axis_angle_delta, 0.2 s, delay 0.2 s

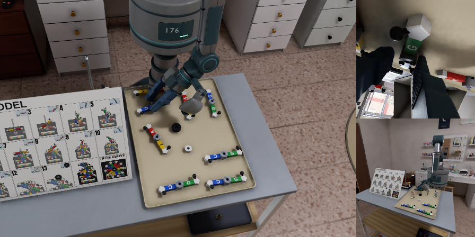R 510 -153 27, 18 -70 -69, 97 25 -1, 33. Base. Camera 1232 -298 962, -57 19 -80, 21 97 8

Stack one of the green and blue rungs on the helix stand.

position: -0.1 0.0 -0.3; rotation: 0.42 -0.38 0.82 0.1; gripper: 0.0
base: 0.0 0.0 0.0
